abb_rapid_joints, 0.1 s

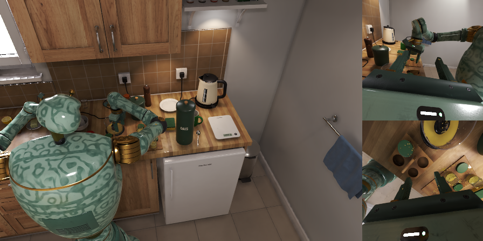R joints 66 35 -60 99 118 -133 -134, 474 -185 140, 1 0 -100, 85 -53 1, 58. L joints 57 35 -49 83 -59 79 81, 484 64 298, -17 -98 1, -98 17 1, 70. Torso joints 424. Base. Camera -711 -297 1215, 73 -16 -67, -20 -98 2
T_ROB_R: MoveAbsJ [65.6,34.9,-59.7,99.0,117.5,-133.1,-134.3], vmax, fine, tool0;
T_ROB_R: g_MoveTo 58.1;
T_ROB_L: MoveAbsJ [56.9,35.4,-48.8,82.9,-58.5,79.3,80.7], vmax, fine, tool0;
T_ROB_L: g_MoveTo 69.7;
Set_torso [424.0];
Set_base [0.0,0.0,0.0];

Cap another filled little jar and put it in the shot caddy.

T_ROB_R: MoveAbsJ [62.5,43.7,-55.6,101.7,118.2,-132.0,-131.9], vmax, fine, tool0;
T_ROB_L: MoveAbsJ [57.0,35.4,-48.8,83.0,-58.6,79.3,80.7], vmax, fine, tool0;
